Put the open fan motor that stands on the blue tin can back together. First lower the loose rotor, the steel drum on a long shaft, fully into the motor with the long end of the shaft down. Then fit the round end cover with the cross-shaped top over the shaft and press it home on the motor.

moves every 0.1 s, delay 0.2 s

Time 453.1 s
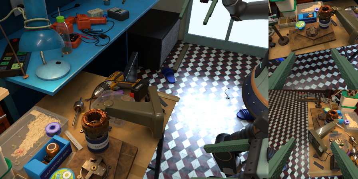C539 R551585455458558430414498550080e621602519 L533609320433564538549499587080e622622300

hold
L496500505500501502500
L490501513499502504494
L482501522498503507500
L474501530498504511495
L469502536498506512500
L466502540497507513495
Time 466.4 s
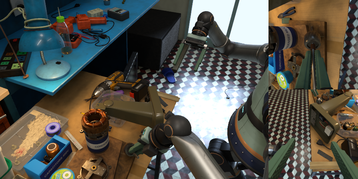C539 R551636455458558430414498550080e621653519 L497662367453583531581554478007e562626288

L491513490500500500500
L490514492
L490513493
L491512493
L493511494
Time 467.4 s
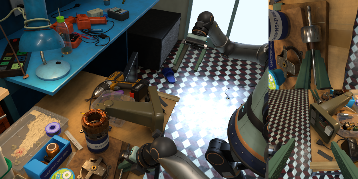C539 R551636455458558430414498550080e621653519 L488674360452582531581555480007e564626287

L500500500500500500508
hold
hold
hold
L500500500
hold
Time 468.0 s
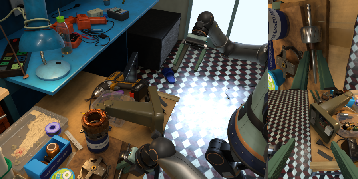C539 R551636455458558430414498550080e621653519 L488675360452583530581555479015e563627288

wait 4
L500501499
hold
L500500500
hold
L500499500500500500503
L503494498
L508487496500500500504
L512481496
L515477501499499499500
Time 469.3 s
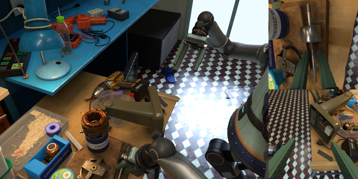C539 R551636455458558430414498550080e621653519 L488674360452583530581554480018e564626287

L514482517497498496500
L510491533495498494500
L506499538494498494500
L504503535495498495497
L499511525497499496497
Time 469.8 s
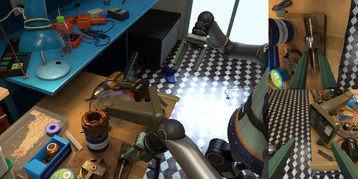C539 R551636455458558430414498550080e621653519 L495665366456586526584550479020e558629291

L493518514
L491520508
L492519505
L494515503
L496510502
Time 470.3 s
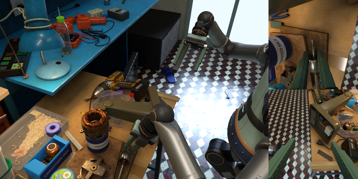C539 R551636455458558430414498550080e621653519 L494672378461590520587543478017e546638303

L497506501
hold
L500500500
L500499500500500500483
hold
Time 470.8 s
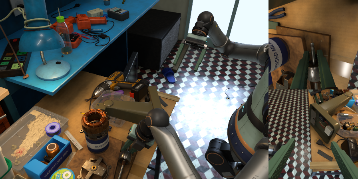C539 R551636455458558430414498550080e621653519 L491677379460589521587544478017e546640304

L500500500
hold
hold
hold
L503491499
L507481497
